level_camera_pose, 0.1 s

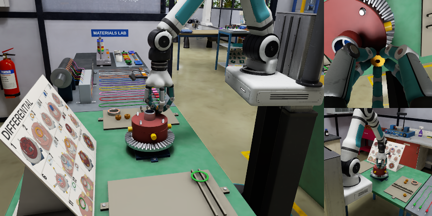R -5 371 929, 0 100 0, 84 0 54, 22, tips 0 -19 146, 17 -5 146, 11 16 146, -12 15 146, -19 -7 146. Base. Camera 513, 1 37 93, 100 -2 0
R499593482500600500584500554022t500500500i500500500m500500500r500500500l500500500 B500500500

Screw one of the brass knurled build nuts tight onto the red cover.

R499592482500600500584500554007t500503499i494502497m497497498r503496498l506502497
